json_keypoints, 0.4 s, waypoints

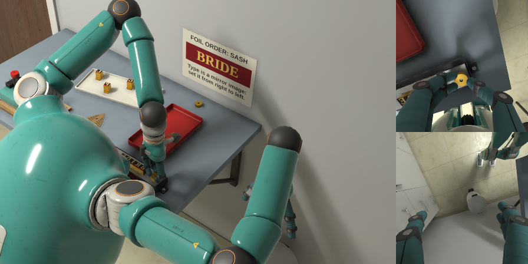R 351 -396 220, 0 0 -100, 0 100 0, 126, tips 0 -75 146, 12 74 147, -12 74 147. L 279 -4 54, -1 0 -100, -16 -99 0, 16, tips 0 17 146, 12 -17 147, -12 -15 146. Base. Camera -277 -888 1207, 46 57 -68, 79 -61 3
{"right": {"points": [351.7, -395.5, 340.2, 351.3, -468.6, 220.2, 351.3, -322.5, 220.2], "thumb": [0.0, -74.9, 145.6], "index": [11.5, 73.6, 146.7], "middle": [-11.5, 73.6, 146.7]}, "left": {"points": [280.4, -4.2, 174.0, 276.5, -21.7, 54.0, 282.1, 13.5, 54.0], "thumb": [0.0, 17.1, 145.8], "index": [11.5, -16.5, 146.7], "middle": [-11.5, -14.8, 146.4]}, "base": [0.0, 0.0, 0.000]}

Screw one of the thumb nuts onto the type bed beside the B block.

{"right": {"points": [351.5, -395.8, 340.3, 351.5, -468.6, 220.2, 351.6, -322.5, 220.4]}, "left": {"points": [279.8, -4.4, 177.3, 273.3, -23.1, 57.3, 283.9, 14.9, 57.3], "thumb": [0.0, 19.7, 145.8], "index": [11.5, -18.7, 146.9], "middle": [-11.5, -17.0, 146.3]}, "base": [0.1, -0.2, 0.000]}
